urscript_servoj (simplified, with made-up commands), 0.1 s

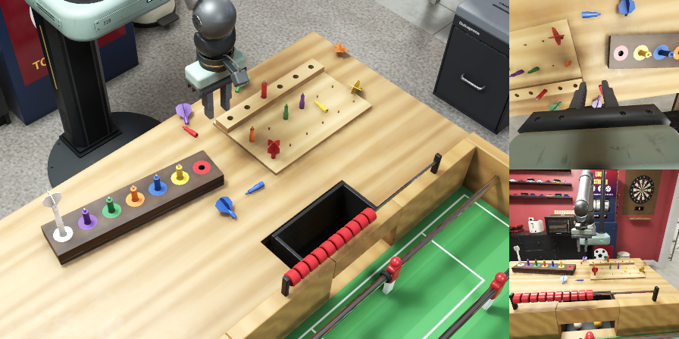R joints 4 36 -3 95 2 50 -3, 587 -62 127, 0 0 -100, -9 -100 0, 28. Torso joints 517. Base. Camera 1377 -716 1130, -47 45 -76, 68 73 1
servoj([0.0709, 0.6200, -0.0560, 1.6571, 0.0372, 0.8643, -0.0474])
rq_move(189)
set_torso([0.517])
set_base([0.000, 0.000, 0.0000])

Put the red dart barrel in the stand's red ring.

servoj([-0.0306, 0.5852, -0.0427, 1.7183, 0.0258, 0.8367, 0.0367])
